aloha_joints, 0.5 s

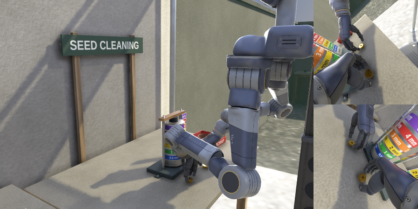R joints 84 43 -134 114 22 -46 14, 327 -83 31, 0 0 -100, 71 70 0, 44, tips 15 17 124, 21 76 126, 4 76 125, -13 77 122, -27 79 109. L joints -89 -16 71 102 49 -81 -66, 329 77 30, 0 0 -100, -8 100 0, 45, tips 15 -17 124, 21 -77 126, 4 -76 125, -13 -77 122, -28 -79 109. Torso joints 610. Base. Camera -139 1008 561, 55 -81 -21, -83 -56 0
[-1.551, -0.283, 1.236, 1.783, 0.852, -1.409, -1.145, 0.46, 0.015, -0.017, 0.124, 0.021, -0.077, 0.126, 0.004, -0.076, 0.125, -0.013, -0.077, 0.122, -0.028, -0.079, 0.109, 1.460, 0.744, -2.331, 1.988, 0.376, -0.805, 0.238, 0.46, 0.015, 0.017, 0.124, 0.021, 0.076, 0.126, 0.004, 0.076, 0.125, -0.013, 0.077, 0.122, -0.027, 0.079, 0.109, 0.610, 0.000, 0.000, 0.000]

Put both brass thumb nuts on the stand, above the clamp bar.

[-1.204, -0.135, 1.025, 1.776, 0.733, -1.515, -1.265, 0.47, 0.015, -0.017, 0.124, 0.021, -0.077, 0.126, 0.004, -0.076, 0.125, -0.013, -0.076, 0.122, -0.028, -0.079, 0.109, 1.463, 0.743, -2.337, 1.980, 0.373, -0.796, 0.238, 0.46, 0.015, 0.016, 0.125, 0.021, 0.076, 0.126, 0.004, 0.076, 0.125, -0.013, 0.077, 0.122, -0.027, 0.079, 0.109, 0.609, 0.000, 0.000, 0.000]
